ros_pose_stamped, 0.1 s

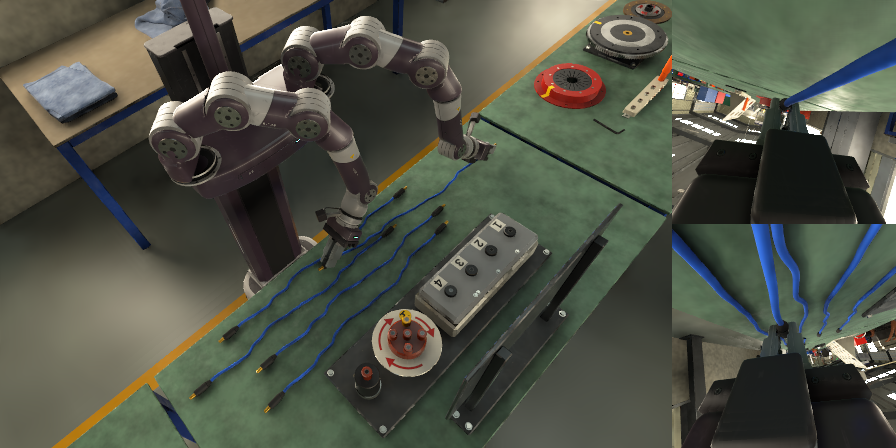R 348 -49 46, 4 -67 -74, 99 -8 13, 14. L 416 591 46, 10 82 -56, -99 2 -14, 14. Base. Camera 875 -389 1066, -48 35 -81, 68 72 -9
right_pose: {position: {x: 0.3484, y: -0.0488, z: 0.0455}, orientation: {x: 0.701, y: 0.614, z: -0.222, w: 0.286}}
right_gripper: {position: 0.0141}
left_pose: {position: {x: 0.4156, y: 0.5911, z: 0.0459}, orientation: {x: -0.640, y: 0.610, z: 0.280, w: 0.374}}
left_gripper: {position: 0.0143}
base: {forward: 0.0000, left: 0.0000, turn_left: 0.000}

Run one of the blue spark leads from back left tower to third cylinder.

right_pose: {position: {x: 0.3584, y: -0.0550, z: 0.0773}, orientation: {x: 0.716, y: 0.575, z: -0.157, w: 0.364}}
right_gripper: {position: 0.0001}
left_pose: {position: {x: 0.4269, y: 0.5782, z: 0.0785}, orientation: {x: -0.713, y: 0.522, z: 0.225, w: 0.410}}
left_gripper: {position: 0.0004}
